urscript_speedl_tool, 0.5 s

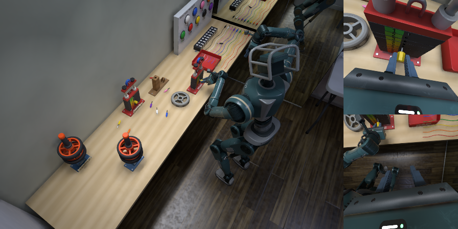R 532 1137 1368, -25 96 11, 39 -1 92, 50. L 243 1428 1376, -62 68 39, 53 0 85, 21. Base. Camera 1521, -1 81 59, 100 1 0

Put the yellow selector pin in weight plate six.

speedl(in_tool([0.000, 0.000, 0.000, 0.00, 0.00, 0.00]), a=5) # right
rq_move(138) # right
speedl(in_tool([0.016, 0.001, 0.017, 0.00, 0.00, 0.00]), a=5) # left
rq_move(254) # left
set_base([0.000, 0.000, 0.000])
